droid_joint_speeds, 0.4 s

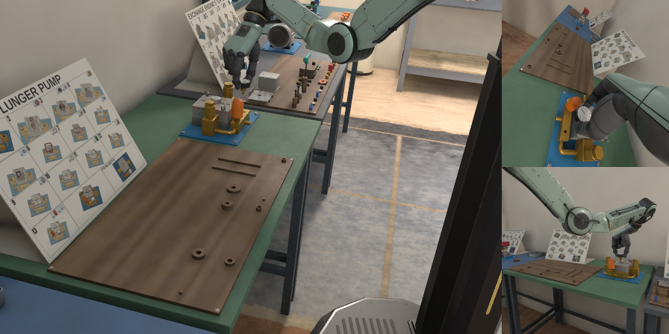R joints 51 36 70 38 -113 -93, 509 -364 943, -1 -1 -100, 58 82 -1, 19, tips 19 30 148, 20 81 150, 8 54 76, -13 51 67. Torso joints 710. Base. Camera 496 1088 1458, -2 -88 -48, -100 -1 6

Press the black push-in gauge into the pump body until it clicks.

[0.05, 0.04, -0.39, -0.10, 0.26, -0.28, 0.97, 0.000, 0.000, 0.000, 0.000, 0.000, 0.000, 0.000, 0.000, 0.000, 0.000, 0.000, 0.000, 0.000, 0.000, 0.000, 0.000]
